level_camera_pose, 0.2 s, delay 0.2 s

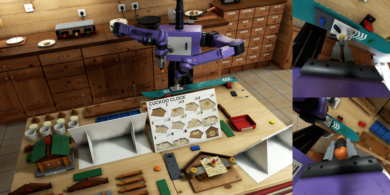R 58 789 1532, 0 100 1, -57 0 -82, 33. L 169 946 1572, -24 87 44, -87 0 -49, 13. Base. Camera 1078, -4 57 82, 100 6 0
R514697633500600501443500418033 L542736643476587544413500451013 B500500500

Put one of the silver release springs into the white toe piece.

R515697633500600500443500418000 L543736644476587543413500451000
